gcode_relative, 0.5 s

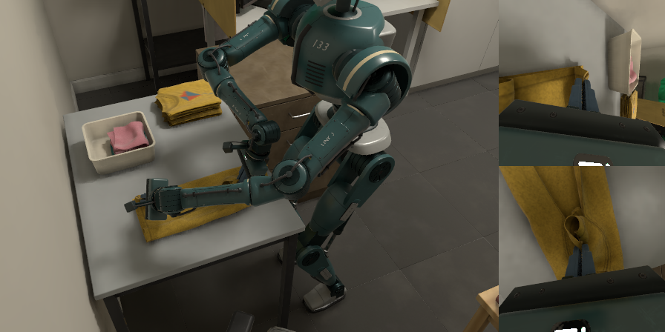R 354 78 50, 27 -22 -94, -6 -98 21, 3. L 638 36 41, 26 -74 -61, -30 -67 68, 4. Base. Camera 694 967 988, -28 -68 -68, -92 38 0

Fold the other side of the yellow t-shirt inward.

T1 G91 G1 X0.0 Y0.0 Z0.0 A0.0 B0.0 C0.0 S4.6
T2 G91 G1 X-0.2 Y2.8 Z5.7 A0.7 B-0.2 C0.7 S19.2
